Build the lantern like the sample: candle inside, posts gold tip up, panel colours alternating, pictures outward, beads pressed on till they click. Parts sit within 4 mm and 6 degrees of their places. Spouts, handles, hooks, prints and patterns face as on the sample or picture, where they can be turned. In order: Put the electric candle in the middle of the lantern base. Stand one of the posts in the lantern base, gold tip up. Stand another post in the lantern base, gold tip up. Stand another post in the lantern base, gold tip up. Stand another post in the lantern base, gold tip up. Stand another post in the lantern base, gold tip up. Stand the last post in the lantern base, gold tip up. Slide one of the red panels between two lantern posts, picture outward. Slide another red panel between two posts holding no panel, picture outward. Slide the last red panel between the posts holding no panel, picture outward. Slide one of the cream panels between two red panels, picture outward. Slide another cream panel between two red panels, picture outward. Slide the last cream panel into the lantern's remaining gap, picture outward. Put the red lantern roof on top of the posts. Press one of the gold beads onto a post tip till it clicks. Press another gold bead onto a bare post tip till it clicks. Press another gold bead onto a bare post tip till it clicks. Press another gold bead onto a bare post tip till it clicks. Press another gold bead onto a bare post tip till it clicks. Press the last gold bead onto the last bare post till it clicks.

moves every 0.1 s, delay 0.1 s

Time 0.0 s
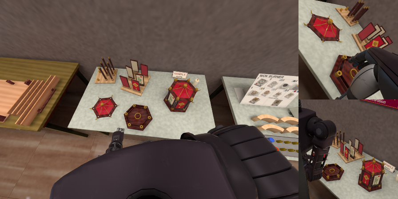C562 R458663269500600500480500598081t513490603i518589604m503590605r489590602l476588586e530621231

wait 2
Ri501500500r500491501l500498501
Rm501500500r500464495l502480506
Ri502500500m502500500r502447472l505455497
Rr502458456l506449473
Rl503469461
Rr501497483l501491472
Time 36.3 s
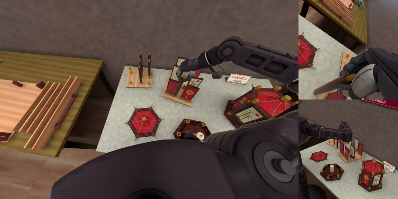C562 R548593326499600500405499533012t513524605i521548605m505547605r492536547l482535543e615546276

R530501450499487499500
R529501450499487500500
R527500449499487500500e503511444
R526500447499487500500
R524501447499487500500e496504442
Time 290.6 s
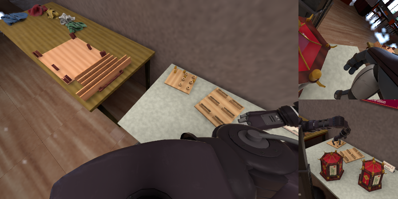C562 R599600273497600504400498496040t513513604i520566605m506566605r492533555l482533549e611519222

R499511559505511500500e515520534
R499511559505512499500l500500501
R499511559505512499500
R499511560504512498500
R499511560504511498500
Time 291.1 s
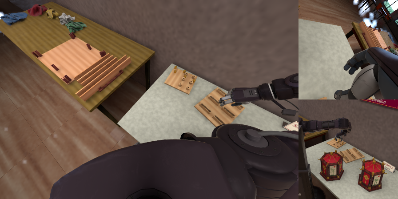C562 R599605303499599512401498515040t513513604i520566605m506566605r492534555l482533550e618528239

R499511559505511498500
R499511558505511498500
R499511559505512498500
R498511559504512498500
R498511559504512497500
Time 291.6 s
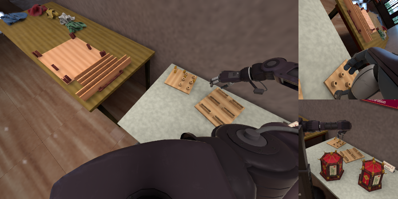C562 R599610333505598518406498534040t513513604i520566605m506566605r492534555l482533550e619540257

R499511560504511497500
R499511560505511497500
R499511559504511497500
R499511556504511496500
R499510553504511496500
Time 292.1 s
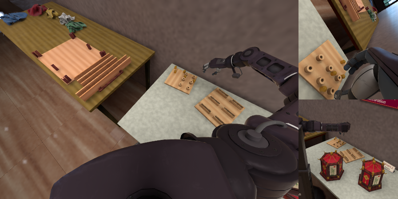C562 R600616363512597521415499552040t513513604i520566605m506566605r492534555l482533550e613554278

R499510544503509497500
R498511533502507497500
R499512521502505497500
R499511511502503498500
R500508504501502499500
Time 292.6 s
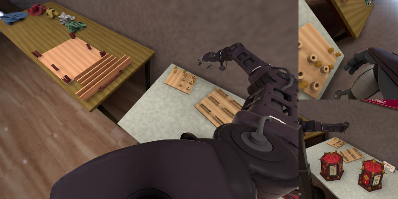C562 R600621381519596523422500563040t513513604i520566605m506566605r492534555l482533550e602563294

R500505501501501499500
R499503500
R499501499
hold
hold
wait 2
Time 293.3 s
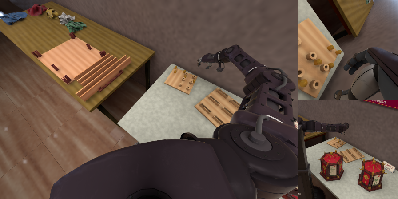C562 R600624382520595524423500563040t513513604i520566605m506566605r492534555l482533550e600565295

R499499498
R499499497
hold
hold
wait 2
R499504499e500503501
